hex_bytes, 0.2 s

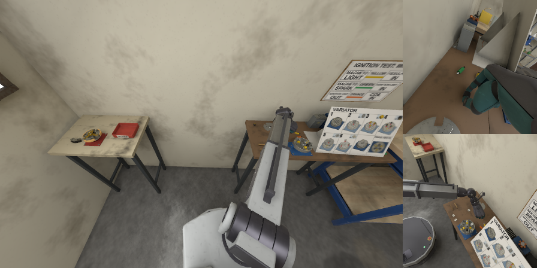R 638 741 692, 6 97 25, 97 0 -22, 0, tips 15 35 122, 16 60 122, 7 33 79, -8 30 72, -17 31 63. Base. Camera 760, 0 75 66, 100 0 0

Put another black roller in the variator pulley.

7FC8067AC800800800FFF8008008008008008008008037EA8027FD7E1800800800800800800
